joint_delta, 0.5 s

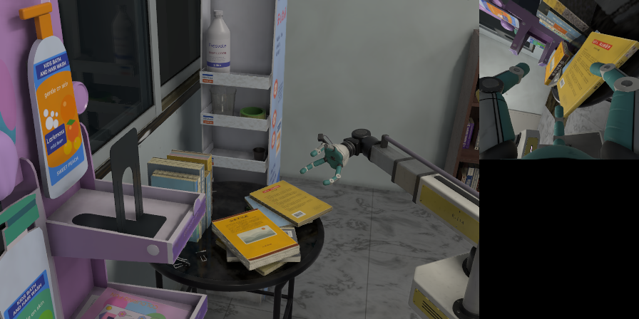R joints 1 100 119 81 -108 87, 635 221 126, -30 94 -16, 5 -15 -99, 104, tips 0 -60 147, 53 31 146, -51 30 147. Torso joints 384. Camera -711 1054 915, 83 -34 -44, -38 -93 1

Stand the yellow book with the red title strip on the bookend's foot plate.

R500500500507499502501t500500500i500500500m500500500 T442
